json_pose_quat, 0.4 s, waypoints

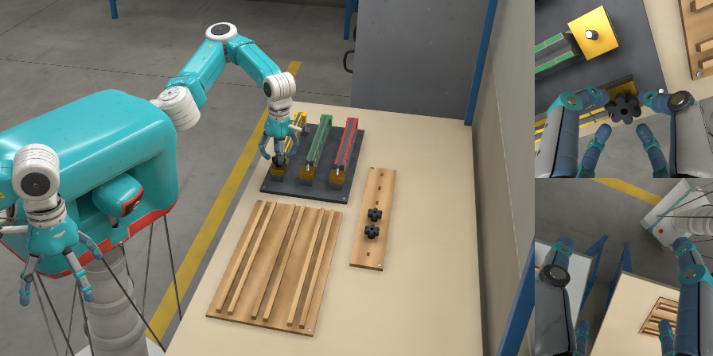R 375 -294 1145, 0 -1 -100, 0 100 -1, 126, tips 0 -73 123, 72 0 123, 0 72 123, -72 0 123. L 222 485 952, -1 1 -100, 75 -66 -1, 46, tips 0 30 123, 30 0 123, 0 -30 123, -30 0 123. Base. Camera 1140 -657 1871, -53 63 -56, 77 64 0
{"right": {"position": [0.375, -0.294, 1.145], "rotation": [0.000, 0.000, 1.000, -0.003], "gripper": 0.126, "thumb": [0.000, -0.073, 0.123], "index": [0.072, 0.000, 0.123], "middle": [0.000, 0.072, 0.123], "ring": [-0.072, 0.000, 0.123]}, "left": {"position": [0.222, 0.485, 0.952], "rotation": [0.005, -0.911, -0.412, 0.001], "gripper": 0.046, "thumb": [0.000, 0.030, 0.123], "index": [0.030, 0.000, 0.123], "middle": [0.000, -0.030, 0.123], "ring": [-0.030, 0.000, 0.123]}, "base": [0.000, 0.000, 0.000]}

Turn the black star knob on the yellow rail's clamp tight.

{"left": {"rotation": [0.004, -0.660, -0.751, 0.002], "index": [0.031, 0.000, 0.123], "ring": [-0.029, 0.000, 0.122]}}
